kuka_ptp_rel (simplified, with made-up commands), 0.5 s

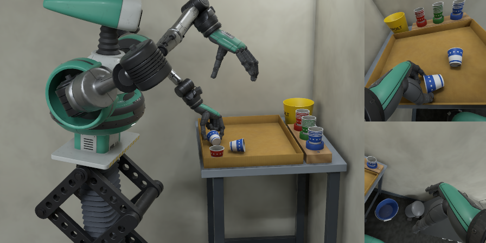R joints 121 28 -77 110 -99 100 -100, 431 -6 388, 0 0 -100, 100 0 0, 96, tips 15 -12 123, 21 106 124, 4 106 125, -13 107 122, -28 104 102. L joints 66 128 -107 134 40 -16 84, 258 435 29, 12 -37 -92, -80 -58 13, 31, tips 15 -15 124, 15 -78 125, 6 -43 74, -10 -40 66, -21 -39 59. Torso joints 252. Base. Camera 719 -1469 748, -28 91 -32, 96 28 -4

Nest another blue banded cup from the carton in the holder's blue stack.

L: PTP_REL {A1 -0.14, A2 0.04, A3 0.13, A4 0.01, A5 0.09, A6 0.06, A7 -0.03}
L: GRIP(12.8)
L: SET_thumb({thumb_x 0.1, thumb_y -4.6, thumb_z -0.9})
L: SET_index({index_x -0.1, index_y 5.6, index_z -0.9})
L: SET_middle({middle_x 0.0, middle_y 0.1, middle_z -2.3})
L: SET_ring({ring_x 0.0, ring_y 0.1, ring_z -3.0})
L: SET_little({little_x -0.3, little_y -0.1, little_z -1.9})
